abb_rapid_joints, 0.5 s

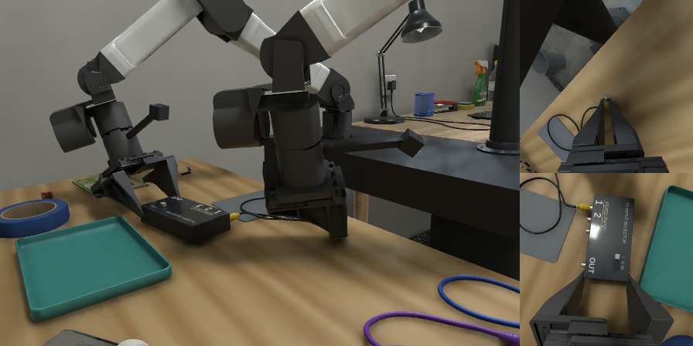R joints -13 56 71 66 66 61, 475 -288 25, -11 45 -89, 97 22 -1, 69. L joints 46 54 69 60 73 8, 308 -36 18, -26 -17 -95, 57 77 -29, 10. Camera 686 341 243, -53 -81 -26, -83 56 -4
T_ROB_R: MoveAbsJ [-13.0,56.1,70.9,66.1,65.7,61.3], vmax, fine, tool0;
T_ROB_R: g_MoveTo 69.4;
T_ROB_L: MoveAbsJ [45.7,54.2,69.2,60.1,72.6,7.6], vmax, fine, tool0;
T_ROB_L: g_MoveTo 9.6;

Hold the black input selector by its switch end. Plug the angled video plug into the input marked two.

T_ROB_R: MoveAbsJ [-12.7,54.1,71.7,66.4,65.8,60.3], vmax, fine, tool0;
T_ROB_R: g_MoveTo 59.4;
T_ROB_L: MoveAbsJ [51.2,53.0,65.2,61.9,79.0,-4.9], vmax, fine, tool0;
T_ROB_L: g_MoveTo 0.0;
